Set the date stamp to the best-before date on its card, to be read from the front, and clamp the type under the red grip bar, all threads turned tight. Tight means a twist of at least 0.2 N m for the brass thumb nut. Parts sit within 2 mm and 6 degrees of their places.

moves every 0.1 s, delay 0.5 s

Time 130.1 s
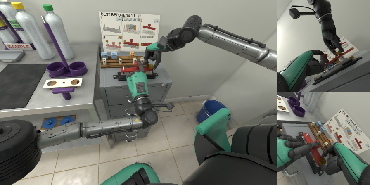C549 R521573355501600501433500574007t508531624i519563626m507544569r490542562l478541556e610530293 L503580344476545586514589457000t532422594i529390622m506460564r490463559l478462555e441562260 E469540

Rt489502500i511498500
Rt486506500i513494500
Rt490508500i509493500
Rt498510500i502491499
Rt507512499i496488497
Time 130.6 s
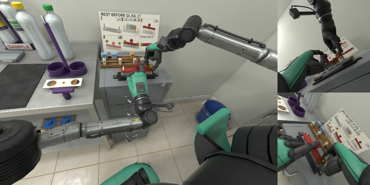C549 R521573355501600501433500574014t514527624i516567626m507544569r490542562l478541556e610530293 L503580344476545586514589458000t532422594i529390621m506460564r490463559l478462555e441562260 E469540

Rt511514498i493486496
Rt513509499i495491497
Ri495492497
Rt513509498i495492496 Li498525505
Rt513509497
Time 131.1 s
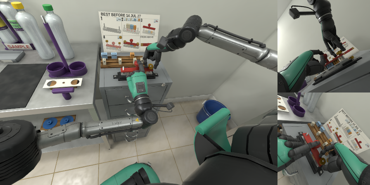C549 R521573355501600501433500574003t499534624i530561626m507544569r490542562l478541556e610530293 L503580344476545586514589457000t532422594i529390621m506460564r490463559l478462555e441562260 E469540

Rt514510497i494491496
Rt515511497i494491496 Li497524505
Rt515512496i494490496
Rt515513496
Rt515514496 Li497525506
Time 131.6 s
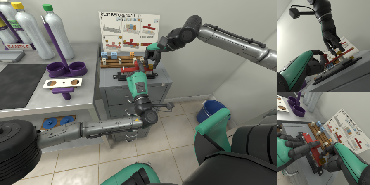C549 R521573354501600501433500574001t502535624i526558625m507544569r490542562l478541556e610530293 L503580344476545586514589457000t532422594i529390621m506460564r490463559l478462555e441562260 E469540

Rt511513497i499490497
Rt510505499i498497499
Rt510497500i498505500
Rt509495501i498507500 Li497525505
Rt506497500
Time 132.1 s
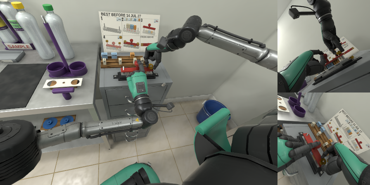C549 R520574354501600501432500574006t505531623i518561625m507544569r490542562l478541556e610530293 L503580344477545586514589457000t532422594i529390621m506460564r490463559l478462555e441562260 E469540

Ri499502500
hold
hold
Rm500500501
Rt500499501m500500502r500500502l500499502
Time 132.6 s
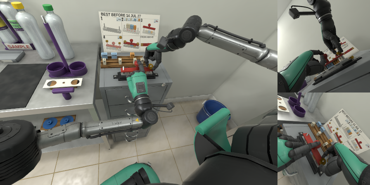C549 R521573354501600501433500574013t514528624i516567626m507544569r490542562l478541556e610530293 L503580344477545586514589457000t532422594i529390622m506460564r490463559l478462555e441562260 E469540

Rl501498503
R500500501t500497501i500502500m499500502l501499503 Li498525505
R501494502m499500502r500499501
R504489505t500498500m500500502 Li498524504
R511495516m500500502r500499501
R516506528499500500500m500500502r500499501 Li498524504
R510513536
R501514538t500498500i500502500
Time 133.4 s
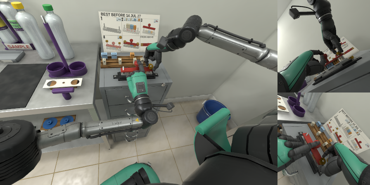C549 R521573355501600501433500574017t515524625i515570626m507544571r490542564l479539559e610530293 L503580344476545586514589457000t532422594i528390622m506460564r490463559l478462555e441562260 E469540

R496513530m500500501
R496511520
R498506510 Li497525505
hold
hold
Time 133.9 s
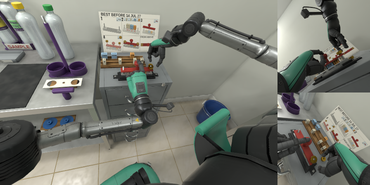C549 R525573364501600500433501574020t515522625i515571626m506544574r490540566l479539559e608529295 L503580344476545586514589457000t532422594i529390621m506460564r490463559l478462555e441562260 E469540

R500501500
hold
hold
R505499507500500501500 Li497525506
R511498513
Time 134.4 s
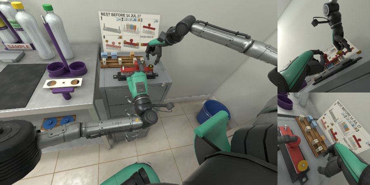C549 R524577373501600500433501574023t514521625i515573626m506544574r490540566l479539559e604528300 L503580344476545586514589457000t532422594i529390621m506460564r490463559l478462555e441562260 E469540

R520499521
R525500525
R522501523
R514502516
R506502508
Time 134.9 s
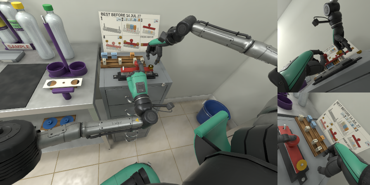C549 R525577375500600500433500574023t514521625i515573626m506544574r490540566l479539559e604528300 L503580344476545586514589457000t532422594i529390621m506460564r490463559l478462555e441562260 E469540

R502501503 Li498526505
hold
hold
R500505503
R500509505
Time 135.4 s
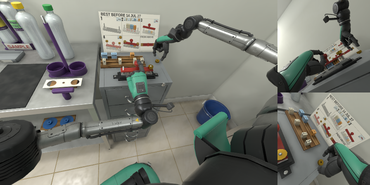C549 R534577384500600500433500574023t514521625i515573626m506544574r490540566l479539559e603528301 L503580344476545586514589457000t532422594i528390621m506460564r490463559l478462555e441562260 E469540

R500512505500501499500
R500512504t501504500i500496500
R500512502t501507500i500494500
R500511501i500494500
R500507501t500505500i500494500
R500503501t500505500i500494500 Li497525504
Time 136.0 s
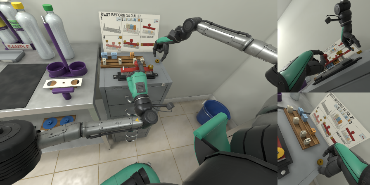C549 R535579386500600500433500574023t514521625i515573626m506544574r490540566l479539559e603528301 L503580344476545586514589457000t532422594i529390621m506460564r490463559l478462555e441562260 E469540

Rt499505500i500494500
Rt500501499i500497499
Rt501505498i501493498m500500499
Rt501510497i502488496m500500497r500500497l500500497
Rt501514496i502487496
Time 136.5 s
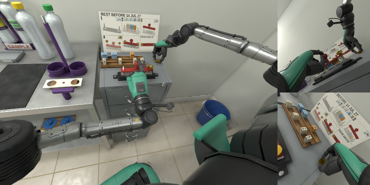C549 R535584386501600500434500575012t515528625i515566626m506544574r490540566l479539559e602528302 L503580344476545586514589457000t532422594i529390621m506460564r490463559l478462555e441562260 E469540

R500499501m500500497r500500497
R500494501m500500497r500500497l501501498
R500488501m500500497l501501498 Li498525505
R499485501m500500497r500500497l501501498
R500486500m500500497r500500497l500500498
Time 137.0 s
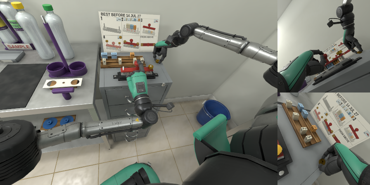C549 R535584386501600500434500575009t515529624i516563625m506544573r491540564l479539558e602528302 L503580344476545586514589457000t532422594i529390621m506460564r490463559l478462555e441562260 E469540

R500492501
R500498501m500500497r499501498l500500498
hold
Rm500500497r499501498l500501498 Li497525506
R499499500
